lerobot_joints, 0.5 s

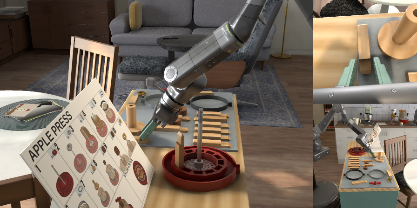R joints -17 54 75 32 15 -42, 717 171 39, 53 31 -79, 50 -87 0, 33. Torso joints 506. Base. Camera 33 1027 561, 56 -75 -36, -80 -59 -1
{"j1.pos": -16.6, "j2.pos": 54.5, "j3.pos": 75.3, "j4.pos": 32.1, "j5.pos": 15.4, "j6.pos": -41.9, "grip.pos": 30, "t1.pos": 506.4, "forward.pos": 0.0, "left.pos": 0.0, "turn_left.pos": 0.0}

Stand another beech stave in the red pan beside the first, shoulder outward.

{"j1.pos": -16.5, "j2.pos": 56.1, "j3.pos": 74.5, "j4.pos": 34.1, "j5.pos": 14.6, "j6.pos": -44.0, "grip.pos": 30, "t1.pos": 506.4, "forward.pos": 0.0, "left.pos": 0.0, "turn_left.pos": 0.0}
